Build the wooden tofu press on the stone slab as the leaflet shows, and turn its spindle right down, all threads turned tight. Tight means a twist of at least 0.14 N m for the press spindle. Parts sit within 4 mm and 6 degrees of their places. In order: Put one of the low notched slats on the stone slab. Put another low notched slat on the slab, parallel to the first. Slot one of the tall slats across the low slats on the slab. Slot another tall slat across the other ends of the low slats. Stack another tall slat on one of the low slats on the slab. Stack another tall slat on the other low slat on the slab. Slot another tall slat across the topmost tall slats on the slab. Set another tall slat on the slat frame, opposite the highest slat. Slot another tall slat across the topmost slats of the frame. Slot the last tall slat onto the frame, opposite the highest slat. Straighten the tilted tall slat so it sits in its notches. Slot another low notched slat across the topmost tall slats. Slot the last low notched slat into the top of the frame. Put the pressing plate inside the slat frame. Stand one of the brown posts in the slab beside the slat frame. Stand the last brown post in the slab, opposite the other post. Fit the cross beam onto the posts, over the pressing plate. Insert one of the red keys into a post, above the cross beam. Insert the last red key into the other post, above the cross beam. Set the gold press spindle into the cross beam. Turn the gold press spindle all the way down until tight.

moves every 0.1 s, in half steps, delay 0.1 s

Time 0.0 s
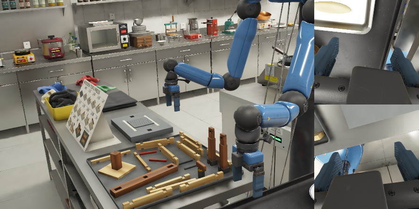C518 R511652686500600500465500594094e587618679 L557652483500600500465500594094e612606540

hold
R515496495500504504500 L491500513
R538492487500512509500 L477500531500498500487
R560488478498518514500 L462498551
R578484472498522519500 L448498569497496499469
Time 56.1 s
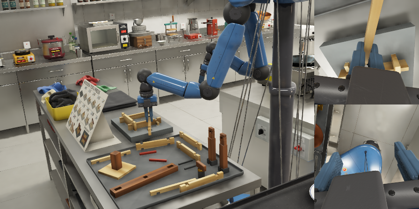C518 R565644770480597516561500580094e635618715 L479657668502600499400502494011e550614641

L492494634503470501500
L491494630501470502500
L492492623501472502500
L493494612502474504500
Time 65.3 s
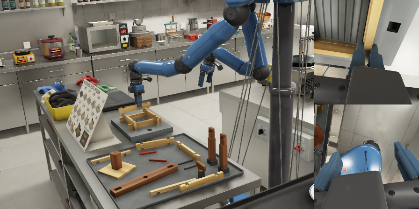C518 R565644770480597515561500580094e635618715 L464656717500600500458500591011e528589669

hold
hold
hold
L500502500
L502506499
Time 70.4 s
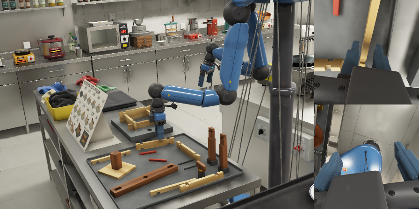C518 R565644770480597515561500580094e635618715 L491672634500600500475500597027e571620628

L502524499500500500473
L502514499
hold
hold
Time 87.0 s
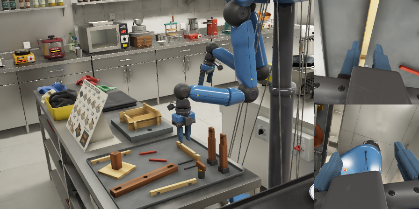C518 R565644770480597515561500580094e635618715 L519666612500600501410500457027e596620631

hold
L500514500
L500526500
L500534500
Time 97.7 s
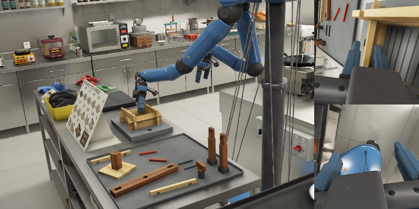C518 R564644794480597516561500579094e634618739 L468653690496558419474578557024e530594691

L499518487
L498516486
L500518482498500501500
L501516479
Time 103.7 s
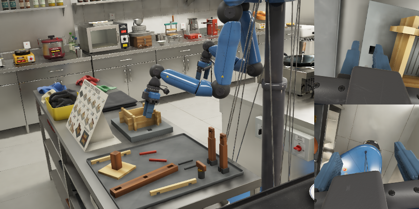C518 R564644794480597515561500579094e634618739 L479653655472595488459499591027e571620653

L538518378502500490500
L539518380502502490500
L538518378502502490500
L538520378502500490500
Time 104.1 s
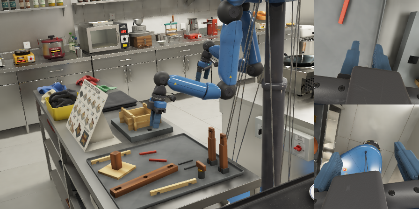C518 R564644794480597515561500579094e634618739 L487657628479597491460499592027e575621650

L535518377500500491500
L535518377500502491500
L537518377502502490500
L538518378503500492500
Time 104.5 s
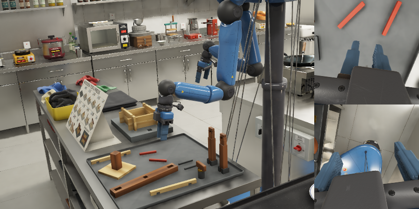C518 R564644794480597515561500579094e634618739 L496661602485599494461500592027e571620646

L538518378502500490500
L537518377502502490500
L535516377502502490500
L536516379502500490500
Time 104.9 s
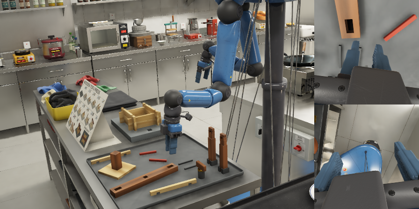C518 R564644794480597515561500579094e634618739 L504665575492600497462499593027e564617634

L536516379502500490500
L532514385500502491500
L529512398501502493500
L525510417501502493500
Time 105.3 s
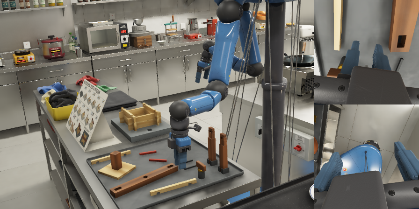C518 R564644794480597515561500579094e634618739 L512669550497600500463499593027e557611617

L518506439
L509502463499500498500
L504500485499500498500
hold
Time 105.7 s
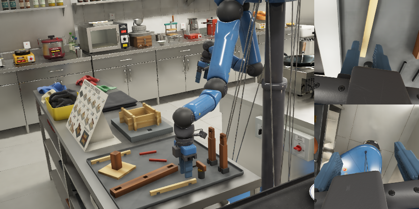C518 R564644794480597516561500579094e634618739 L515670541500600501463499593027e556607610

hold
hold
hold
L494506496
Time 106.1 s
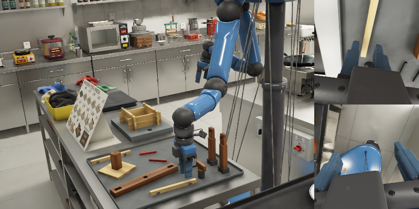C518 R564644794480597516561500579094e634618739 L515670541500600500463500593027e555607610

L489512494
L487518495500498500500
L489522496
L494524496
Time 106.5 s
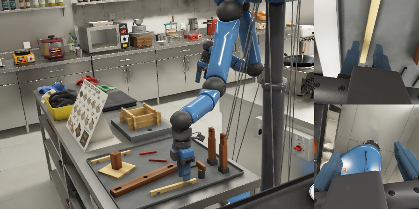C518 R564644794480597516561500579094e634618739 L512674540500600500463500593027e553605608

L497526499
L498524501
L500518500500500500473
L500510500
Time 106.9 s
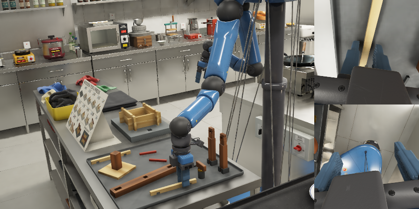C518 R564644794480597516561500579094e634618739 L512679540500600500463500593027e552604606

hold
hold
hold
hold
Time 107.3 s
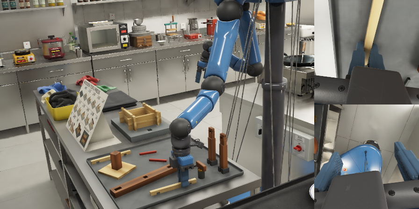C518 R564644794480597516561500579094e634618739 L511680540500600500463500593011e552603606

L502496499
L501484502
L498472505
L494466520
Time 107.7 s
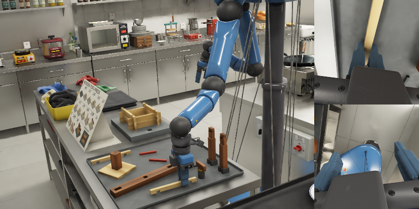C518 R564644794480597516561500579094e634618739 L511677541500600500463500593011e553604608

L492466539501498502500
L485468567
L480472589501498502500
L474476605501496502500
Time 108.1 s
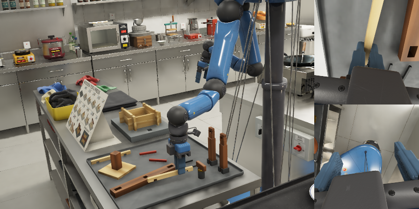C518 R564644794480597516561500579094e634618739 L508670554499600500461500592011e556611619

L472478615504494503500
L472478619
L471478622504496503500
L471480622504496503500
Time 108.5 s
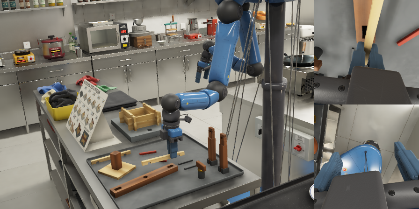C518 R564644794480597516561500579094e634618739 L502664580497600501458498591011e561617634

L471480622504496503500
L471478622504496503500
L470478620504496503500
L468478621
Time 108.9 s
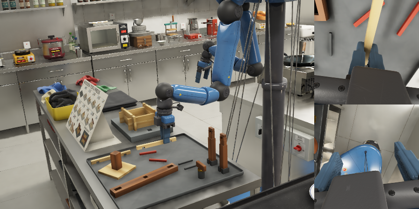C518 R564644794480597516561500579094e634618739 L496660606495600502455496589011e566619643

L469480623503498501500
L471480622503496501500
L471480622504496503500
L468480621
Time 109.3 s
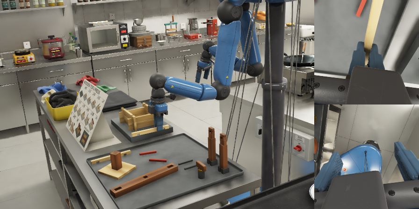C518 R564644794480597516561500579094e634618739 L489655633494600502453495588011e567620649

L468482621
L469482623
L469484623
L467484624
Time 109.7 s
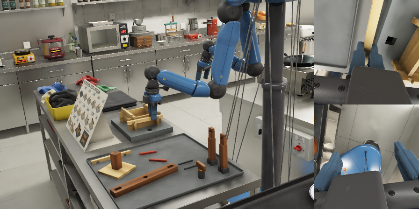C518 R564644794480597516561500579094e634618739 L482651659494600502453495588011e561619653

L469486623502500499500
L469488623501502497500
L469488623499502498500
L469488623498504496500
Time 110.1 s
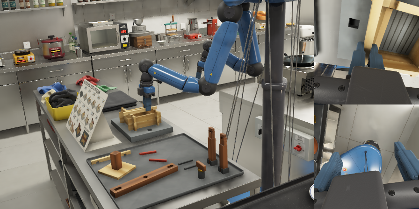C518 R564644794480597516561500579094e634618739 L476648686495600502454496588011e551615661

L470490620500504496500
L473494612500504496500
L476496600498504496500
L482504579499504498500
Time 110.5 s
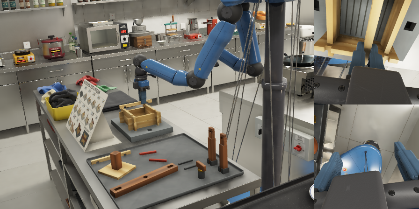C518 R564644794480597516561500579094e634618739 L470647710499600500456500590011e539608674

L487512557
L492518535502502499500
L497520517
L498514505
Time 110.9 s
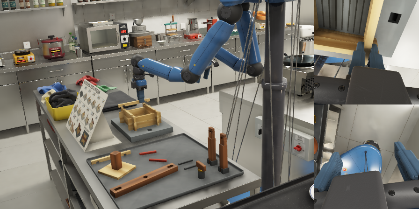C518 R564644794480597516561500579094e634618739 L468651718500600500458500591011e536605678

L500504500500500500500
L500500500
hold
hold
L502502499
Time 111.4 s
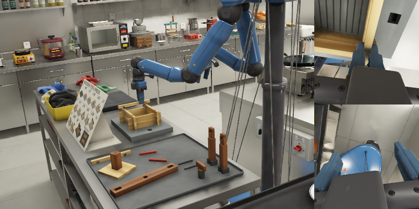C518 R564644794480597516561500579094e634618739 L468651719500600500458500591011e536604678

L502506499
L501510502
L501514502
L500516500
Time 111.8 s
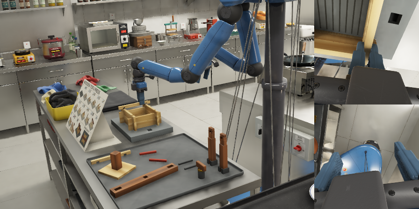C518 R564644794480597516561500579094e634618739 L468654719500600500458500591011e536605678

L502516499
L500514500
L500514500
L500512500
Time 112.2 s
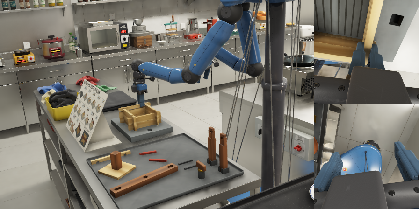C518 R564644794480597516561500579094e634618739 L468657719500600500458500591011e536605678

hold
hold
L500502500500502500516
hold
L497502499
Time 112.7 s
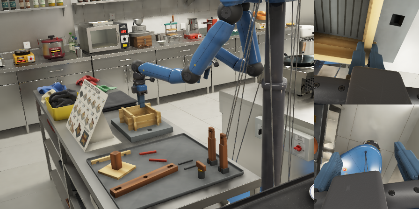C518 R564644794480597516561500579094e634618739 L468657719500600500458500591011e536605678

hold
hold
hold
hold
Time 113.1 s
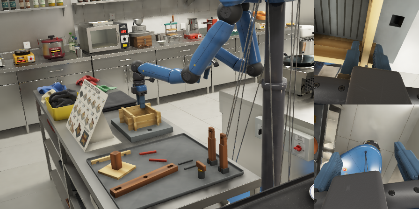C518 R564644794480597516561500579094e634618739 L468657719500600500458500591027e536605678

L502498499
L502488499
L500474500
L500464496
L501458484
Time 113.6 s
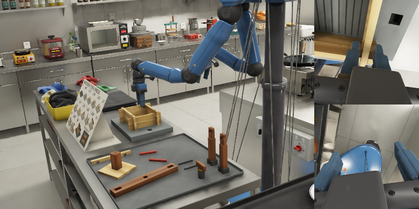C518 R564644794480597516561500579094e634618739 L468652718500600500458500591027e536605678

L502464462
L502474435
L504488410501502502500
L503500388
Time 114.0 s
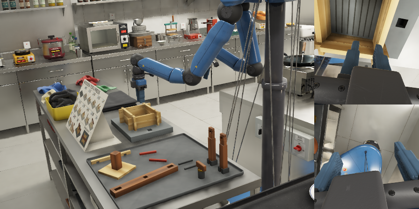C518 R564644794480597515561500579094e634618739 L468646705499600501459499591027e539608671

L503506375501502502500
L501510371
L500514372
L495516372498500501500
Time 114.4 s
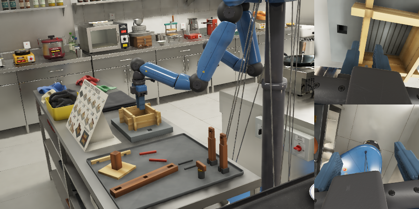C518 R564644794480597516561500579094e634618739 L469648680498600502460497592027e543612662

L489522373
L483526373
L474530375
L467534378497498499500
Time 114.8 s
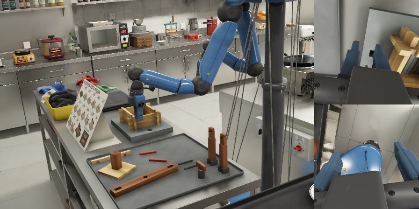C518 R564644794480597515561500579094e634618739 L465654649498600502460497592027e544613650

L457540385
L450546393497496499500
L444546405497496499500
L445542420497496499500
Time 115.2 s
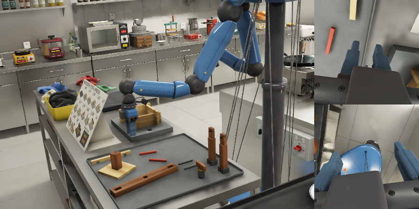C518 R564644794480597516561500579094e634618739 L455664625500600501458499591027e533607642

L451534439497496499500
L460526457498496501500
L473516475
L488506493
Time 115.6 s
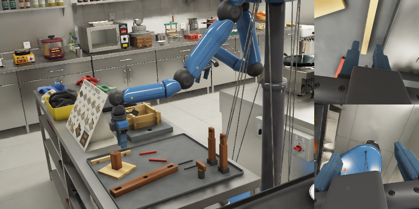C518 R564644794480597516561500579094e634618739 L447670615500600501455500589027e523598636

hold
hold
hold
hold
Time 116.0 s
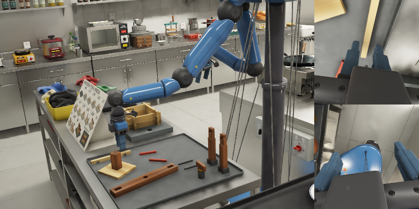C518 R564644794480597516561500579094e634618739 L446670615500600500455500589027e522598636

L494504496
L489510494
L489518494
L491524495
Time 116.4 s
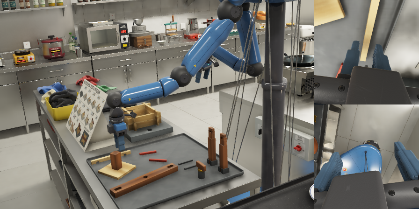C518 R564644794480597516561500579094e634618739 L445673614500600500455500589027e519595635

L494526496
L496524497
L500522500
L498518501500500500473
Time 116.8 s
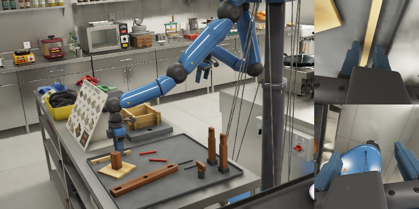C518 R564644794480597516561500579094e634618739 L444678613500600500455500589027e516591633

L500510500
hold
hold
hold
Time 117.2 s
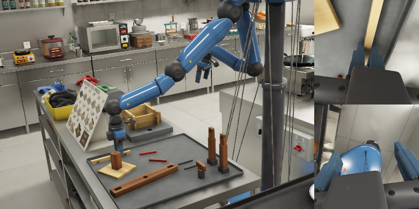C518 R564644794480597516561500579094e634618739 L444680613500600500455500589011e514590633

hold
L501498502
L501486502
L503470505
L510458517502500499500
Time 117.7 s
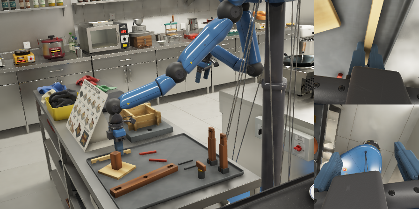C518 R564644794480597516561500579094e634618739 L444677614500600500455500589011e517593634

L523450531504502500500
L539448550507502501500
L553448570507502501500
L563450583507502501500
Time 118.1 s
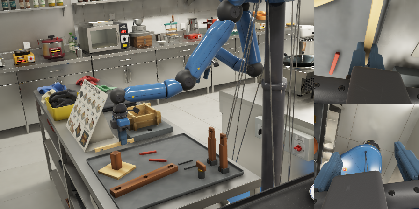C518 R564644794480597516561500579094e634618739 L451665625499600504457496590011e530605640

L571454590507500501500
L576460595507498501500
L575464599505496502500
L572468601503494501500
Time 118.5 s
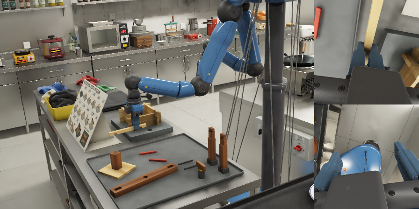C518 R564644794480597516561500579094e634618739 L467656645496600508456491589011e547614648

L566472604501494502500
L555476609499496503500
L544478612497498504500
L529480608497502504500
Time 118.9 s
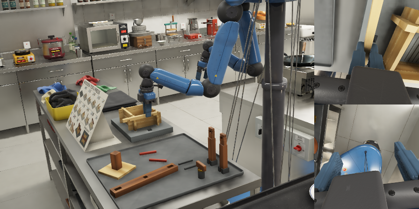C518 R564644794480597516561500579094e634618739 L480650669493600506453491588011e558618655

L516486601496504502500
L505494582494506496500
L499504558494506492500
L498514534496506491500
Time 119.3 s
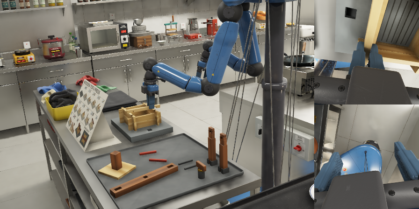C518 R564644794480597516561500579094e634618739 L482649686496600502456496590011e555617660

L501518517496504491500
L501512506
L501504502499500498500
L502500499
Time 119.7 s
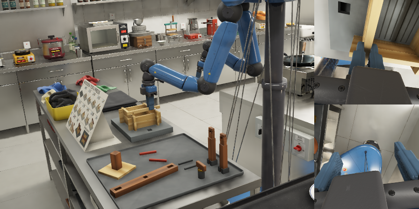C518 R564644794480597516561500579094e634618739 L482651689500600500458500591011e553616662

hold
hold
L500502500
L500506500
L500510500
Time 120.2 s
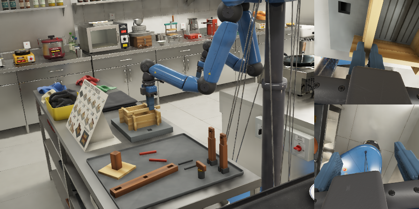C518 R564644794480597516561500579094e634618739 L482652689500600500458500591011e553616662

L500514500
L500516500
L500516500
L500514500
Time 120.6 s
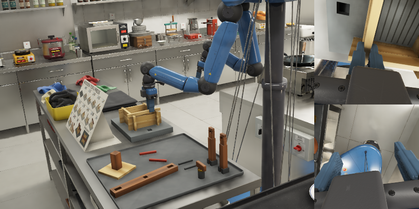C518 R564644794480597516561500579094e634618739 L482655689500600500458500591011e554616662

L500514500
L500508500
hold
L500502500500502500500
hold
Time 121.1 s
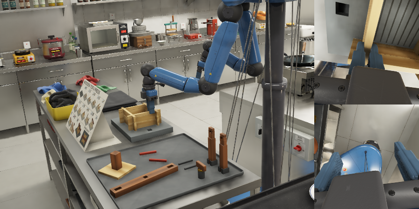C518 R564644794480597516561500579094e634618739 L482657689500600500458500591011e554616661

L500502500500500500500
L500502500500500500516
hold
L499504498
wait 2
L498498501
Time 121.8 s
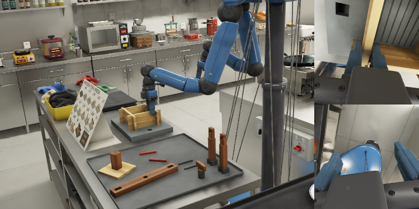C518 R564644794480597516561500579094e634618739 L482657688500600500458500591027e555616661

hold
hold
L500494500
L499482498501500502500
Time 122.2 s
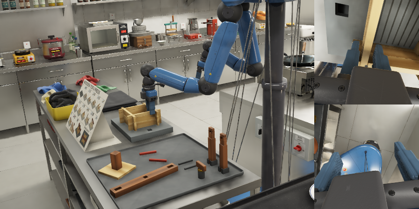C518 R564644794480597516561500579094e634618739 L482657689500600500458500591027e554616661

L497472495502502504500
L491470482502506504500
L485472463503510505503
L475478437501516506500
